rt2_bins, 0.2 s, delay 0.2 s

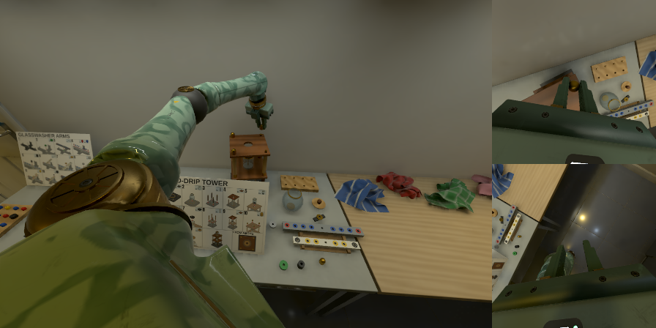R 335 -395 502, 38 0 -92, 0 -100 0, 34. L 585 569 343, 33 10 -94, 30 -95 0, 19. Base. Head 51 40. Camera 85 66 703, 48 59 -65, 78 -63 0

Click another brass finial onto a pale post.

0 128 128 128 128 128 128 177 127 128 119 128 128 128 255 128 128 128 128 128
